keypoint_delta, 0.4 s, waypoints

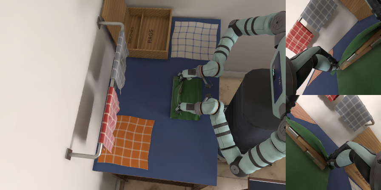R 88 1322 631, -41 91 5, -90 -41 11, 0, tips 13 31 105, 19 40 105, 3 39 106. L 68 1320 455, -42 91 6, 90 42 -11, 0, tips 12 -32 105, 17 -42 105, 3 -40 106. Base. Camera 1364, -8 92 38, 100 9 0

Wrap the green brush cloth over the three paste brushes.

R503501499505501499497497500t502518494i497490495m500494497 L503500499t502482494i499512495m501505497 B500500500
